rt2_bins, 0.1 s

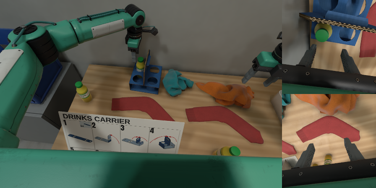R 478 -436 264, 0 0 -100, -16 -99 0, 70. L 707 47 181, 1 1 -100, -99 16 -1, 58. Base. Camera 127 -2 681, 55 2 -83, 3 -100 0

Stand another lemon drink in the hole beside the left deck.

0 128 128 128 128 128 128 94 116 148 129 128 127 128 120 128 128 128
